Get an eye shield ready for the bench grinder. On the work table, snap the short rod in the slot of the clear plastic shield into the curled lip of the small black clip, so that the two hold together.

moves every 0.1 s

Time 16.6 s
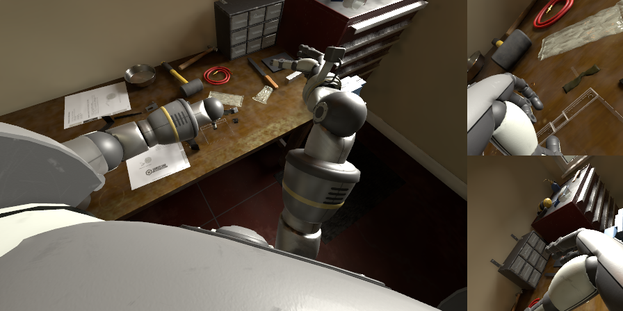C560 R534561351434513574575509566081t513490603i518589604m503590605r489590602l476588586e533608247 L478646375502600501542500409022t513485591i514436591m505463562r492466554l482467548e427586303

L486502497495497501500l500500501
L493502498497498501500l501500502
hold
hold
hold
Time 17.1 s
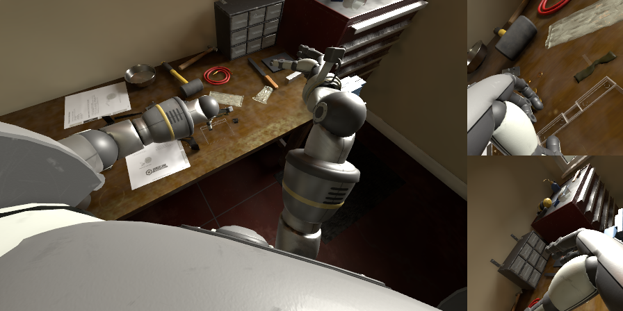C560 R534561352434513574575509565081t513490603i518589604m503590605r489590602l476588586e533608247 L475647374501600496545496411023t514485591i514436591m505463562r492466556l483467550e425585303

L501505502t500497499i500503500
L501510504500499500500i500502500
L501512503t500498500i500501500
L501512502i500501500
L500510500t500497500i500504499r500500499
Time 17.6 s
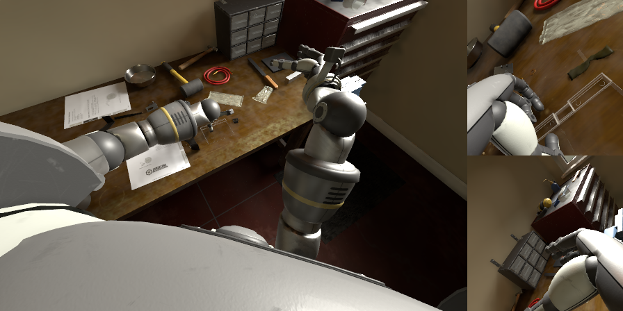C560 R534561352434513574575509565081t513490603i518589604m503590605r489590602l476588586e533608247 L475652375501600496545496411019t513483591i514439591m505463562r492466556l483467550e428587303

L500507500t501500500i500501500r499500500
Lt500499500i500501500
L500502500
Li500501501
Lt501496501i500504501
Lr501500500
Lt501495500i500505500
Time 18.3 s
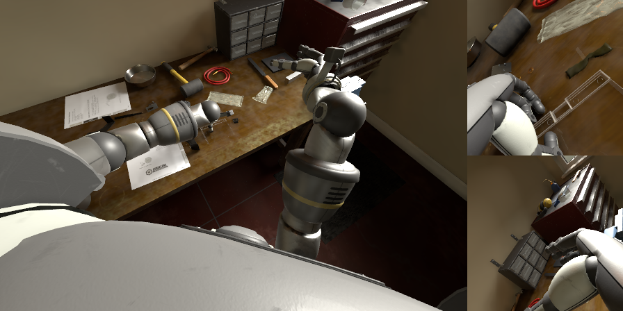C560 R534561352434513574575509565081t513490603i518589604m503590605r489590602l476588586e533608247 L475653375501600497545496411014t513480590i514443592m505463562r491466556l482467550e429587303

Li501505500
Li501505500
Lt501498500i501505500
Lt501498501i500501500
Lt501497501i500499500
Lt500496501
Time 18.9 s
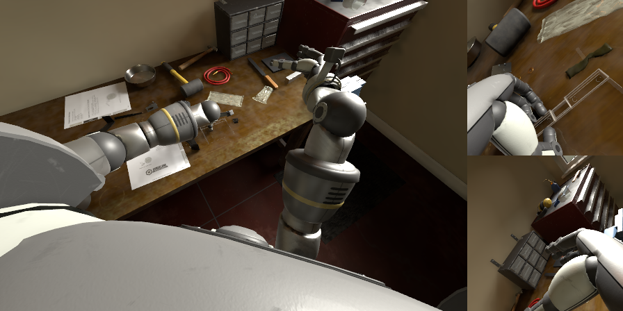C560 R534561352434513574575509565081t513490603i518589604m503590605r489590602l476588586e533608247 L475653375502600497545496411008t514475590i515446592m505463562r492466556l482467550e429587303

hold
Lt501496501
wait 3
Lt500498500
hold
hold
Lt501500499i500504498
Lt501497498i501507497m500500498r500500498l500500498
Lt501494497i501509496m500500497
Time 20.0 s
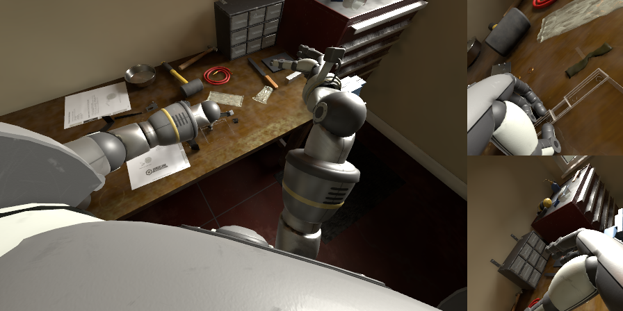C560 R534561352434513574575509565081t513490603i518589604m503590605r489590602l476588586e533608247 L475653375501600496545496411004t515472589i515448591m505463561r492466555l482467549e429587303

Lr500500497
Lt501493498i501508497m500500497l500500498
Lr500500498
Lt501492497m500500497r500500498l501500498
L500501499r499500498l501499498
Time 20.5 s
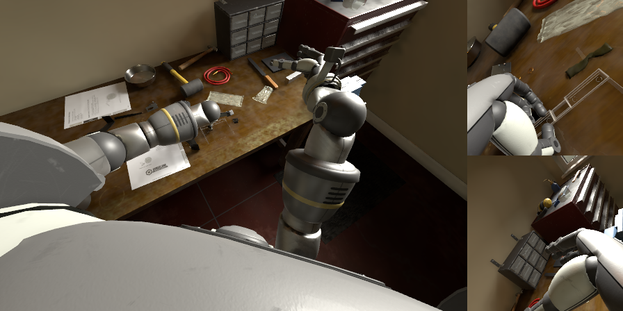C560 R534561352434513574575509565081t513490603i518589604m503590605r489590602l476588586e533608247 L475653375501600497545496411003t514472589i515448591m505463557r492466551l483467546e429587303

L500496499
L502490500500501500500m500500498r500500498l500500498
L509485502501504499500i502509495m500500498r500500498l500500498
L519485502501507498500
L531491503501507498500t501491496i502509496m500499498r500499498l500499499
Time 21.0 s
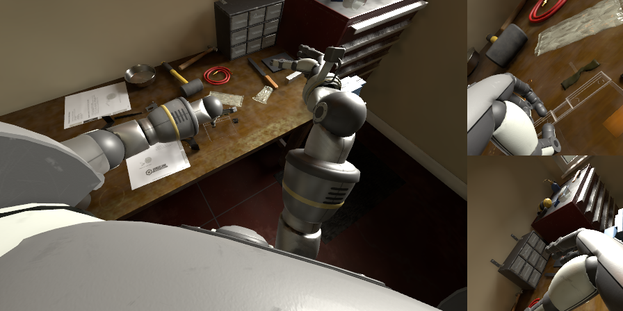C560 R534561352434513574575509565081t513490603i518589604m503590605r489590602l476588586e533608247 L481647376503600497539496408003t515472590i515448591m505463554r492466549l482466544e428586303

L539497505500506498500
L540500505500506498500e526501510
L535501504501506498500e523500508
L526503503501506498500e517501504
L518506501501506498500r499499499e512501501
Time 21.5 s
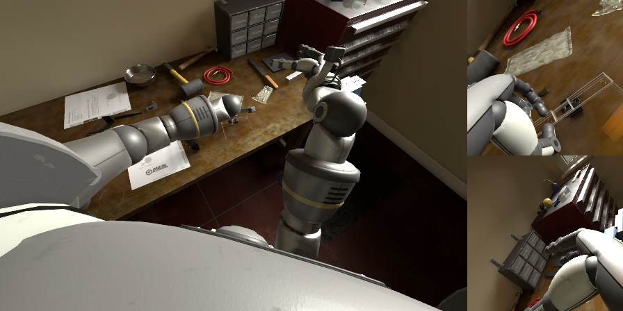C560 R534561351434513574575509565081t513490603i518589604m503590605r489590602l476588586e533608247 L498648378506600498529496404004t515471590i516448592m505462553r492466548l482465543e440587307

L509508501500505498500e505501500
L503508500500503499500
L500505500500502499500
L500502500
hold
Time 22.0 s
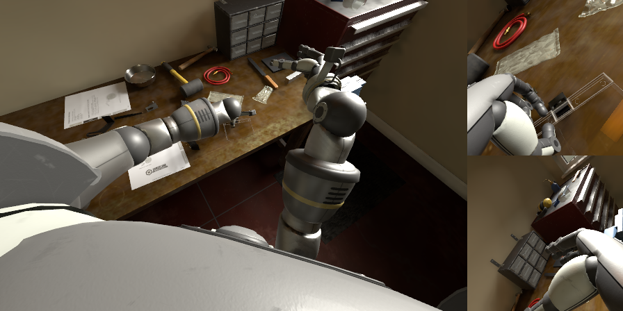C560 R534561351434513574575509565081t513490603i518589604m503590605r489590602l476588586e533608247 L500651378508600498524496403004t515471590i516448592m505462553r491465547l482465543e442587307

hold
L499500499499498500500
L499499499499496501500
L499500499
L500502500499499500500
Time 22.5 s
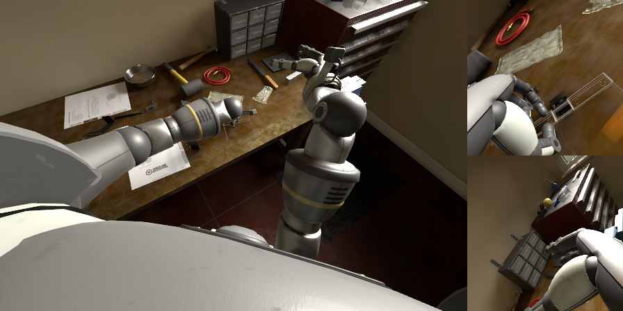C560 R534561352434513574575509565081t513490603i518589604m503590605r489590602l476588586e533608247 L499651378507600497528495404004t515471590i516448592m505462553r491465547l482465543e442588307

hold
L500502500
L500502500
L500502500
L500502500
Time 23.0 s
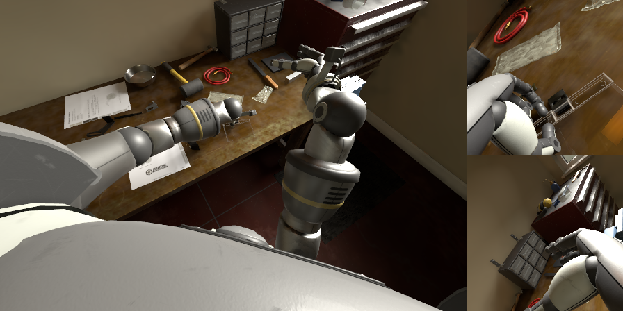C560 R534561351434513574575509565081t513490603i518589604m503590605r489590602l476588586e533608247 L500652378507600496528494404004t515471590i516448592m505462553r491465547l482465543e443588307

L500503500
L500503499
L500502499
L500502500
L500503500
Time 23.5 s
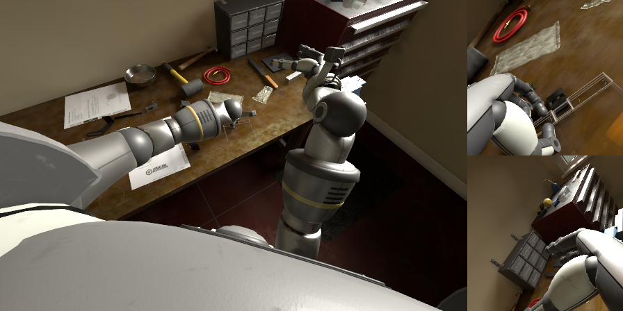C560 R534561352434513574575509565081t513490603i518589604m503590605r489590602l476588586e533608247 L500653378507600496528494404004t515471590i516448592m505462553r491465547l482465543e443588307

hold
hold
hold
L499501500
L499499500
L499497500
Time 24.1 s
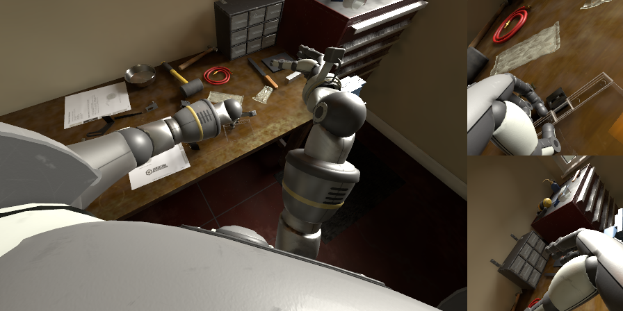C560 R534561351434513574575509565081t513490603i518589604m503590605r489590602l476588586e533608247 L500652378507600496527494404004t515472590i516448592m505462553r491465547l482465543e443588307

L500495500
L500494500
L500495500
hold
hold
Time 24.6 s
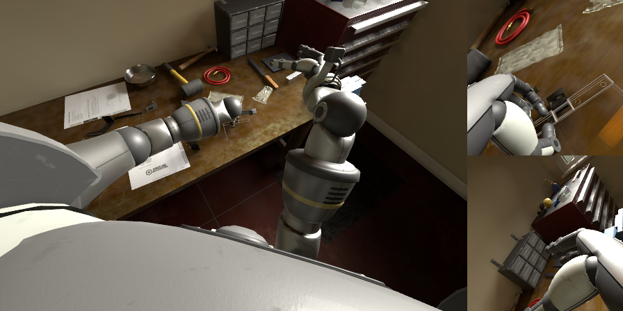C560 R534561351434513574575509565081t513490603i518589604m503590605r489590602l476588586e533608247 L500650377507600496528494404004t515471590i516448592m505462553r491465547l482465543e442588307

hold
L500502500
L500504500
L501504500
L501504500
L500503500
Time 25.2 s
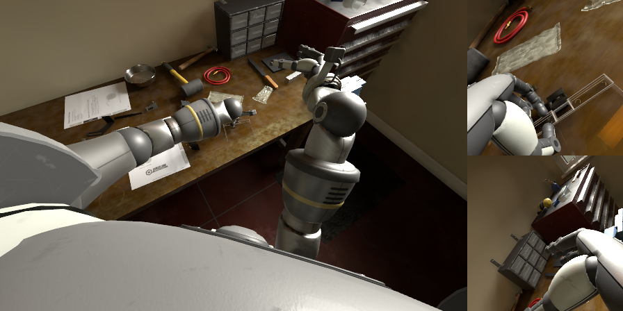C560 R534561351434513574575509565081t513490603i518589604m503590605r489590602l476588586e533608247 L500652378507600496527494404004t515471590i516448592m505462553r491465547l482465543e443588307

L499503500t501493497i501507497r500499500
Lt500498499i500502499
Lt500501500i500499500r500501500
Lr500501500
Lt500501500i500499500
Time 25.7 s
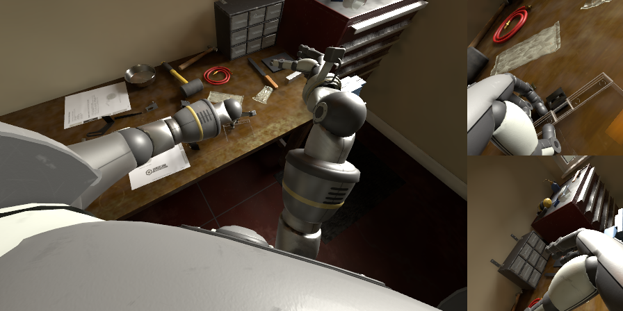C560 R534561352434513574575509565081t513490603i518589604m503590605r489590602l476588586e533608247 L500652378507600496527494404005t515473590i516447592m505462553r491465547l482465543e443588307

Lt500502500i500499500
Lt500504500i500497500
Lt499507501i499495499m500501503r500500502l500500501
Li499496500m500501506r500501503l501502502
Li499498500m500502506l500501504
Lm500500505r500501505l500501503
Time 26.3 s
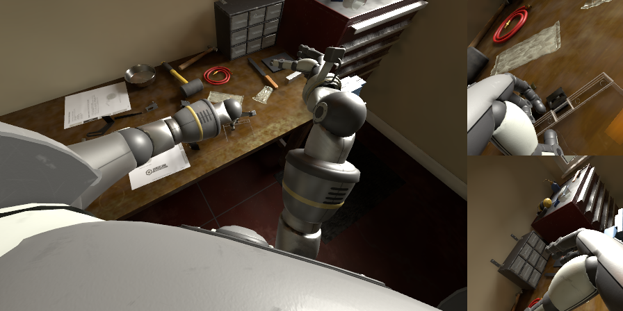C560 R534561352434513574575509565081t513490603i518589604m503590605r489590602l476588586e533608247 L499652378507600496528494404013t514479590i515442592m505464559r492466550l482467546e443588307

Lm500500504r500500504
Ll500500501
Lt501501500r500500502l500500501
Lm500500501r500500502l500500501
L500499500t500503501i499498500l500500501
L500492500t500507500i499495499l500500501
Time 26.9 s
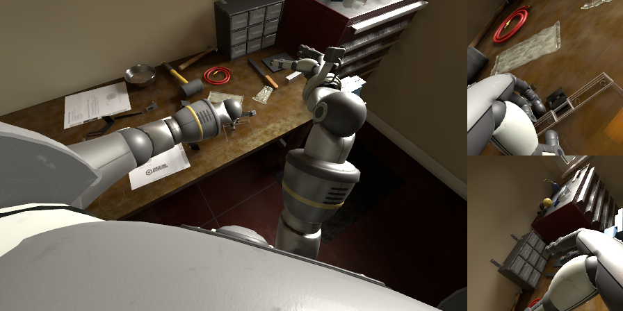C560 R534561351434513574575509565081t513490603i518589604m503590605r489590602l476588586e533608247 L499652378507600496527494404015t514480591i514442592m505464562r492467555l482467548e443588307

L499484500501500500500t499510501i499492500l501500501
L495478498505503501500t497510500i499490500
L490477496509506501500t499510504i499489504l501500501e474495498
L486477494512508501500t499507504i499491505e467494495
L484477493514509502500t500505504
